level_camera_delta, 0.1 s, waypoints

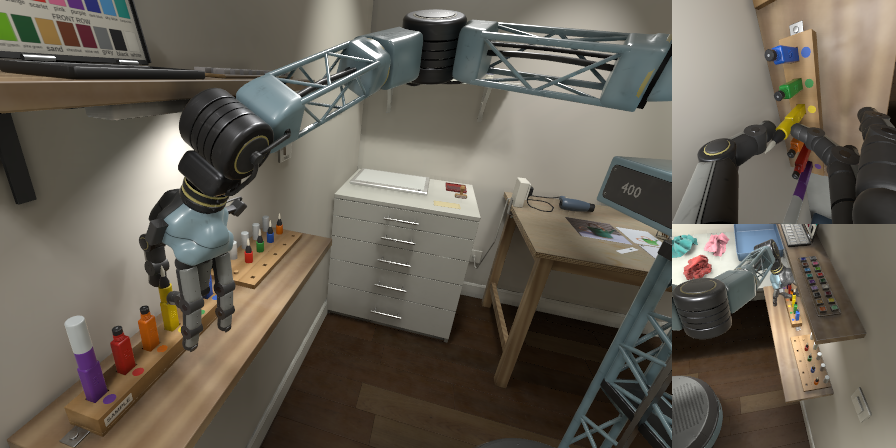R -243 327 454, -43 89 13, 77 43 -47, 18, tips 0 -23 176, 30 103 173, 0 19 177, -30 98 175. Base. Camera 443, 3 41 91, 100 -7 0

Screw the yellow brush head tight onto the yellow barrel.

R499501500473555509484t500507498i500496502m500490497r500497501 B500500500
